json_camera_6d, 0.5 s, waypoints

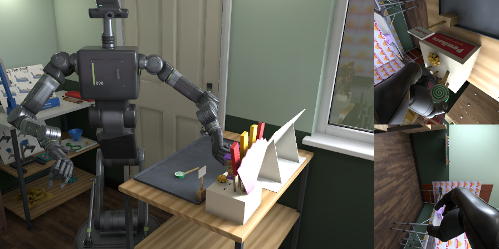R -478 218 1272, -16 88 -45, 93 -1 -36, 22, tips 15 21 125, 15 73 126, 6 43 74, -10 40 66, -21 39 60. L 195 143 1394, 85 52 -7, 47 -70 54, 26, tips 16 -18 125, 15 -73 125, 6 -44 69, -10 -41 61, -21 -40 55. Base. Camera 789, 2 -94 -35
{"right": {"position": [-0.478, 0.218, 1.272], "rotation": [0.318, 0.474, 0.821, 0.935, -0.012, -0.356], "gripper": 0.022, "thumb": [0.015, 0.021, 0.125], "index": [0.015, 0.073, 0.126], "middle": [0.006, 0.043, 0.074], "ring": [-0.010, 0.040, 0.066], "little": [-0.021, 0.039, 0.060]}, "left": {"position": [0.195, 0.143, 1.394], "rotation": [-0.237, 0.490, 0.839, 0.472, -0.697, 0.540], "gripper": 0.026, "thumb": [0.016, -0.018, 0.125], "index": [0.015, -0.073, 0.125], "middle": [0.006, -0.044, 0.069], "ring": [-0.010, -0.041, 0.061], "little": [-0.021, -0.040, 0.055]}, "base": [0.000, 0.000, 0.000]}

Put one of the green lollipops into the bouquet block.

{"right": {"position": [-0.478, 0.217, 1.273], "rotation": [0.319, 0.474, 0.820, 0.934, -0.013, -0.356], "gripper": 0.022, "thumb": [0.015, 0.020, 0.124], "index": [0.015, 0.072, 0.126], "middle": [0.006, 0.044, 0.074], "ring": [-0.010, 0.040, 0.066], "little": [-0.021, 0.039, 0.060]}, "left": {"position": [0.194, 0.147, 1.394], "rotation": [-0.236, 0.491, 0.838, 0.473, -0.696, 0.541], "gripper": 0.031, "thumb": [0.016, -0.014, 0.125], "index": [0.015, -0.076, 0.126], "middle": [0.006, -0.044, 0.069], "ring": [-0.010, -0.041, 0.061], "little": [-0.021, -0.040, 0.056]}, "base": [0.000, 0.000, 0.000]}
